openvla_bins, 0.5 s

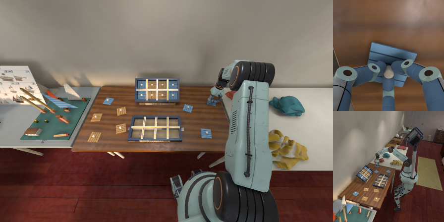R 373 -83 904, 0 58 82, -84 -44 31, 9, tips 0 -12 146, 11 7 145, -11 6 145. Base. Camera 713, 0 -58 -82

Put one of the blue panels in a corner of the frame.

88 136 78 126 152 159 0 128 128 128 128 128 128 128 128 128 128 128 128
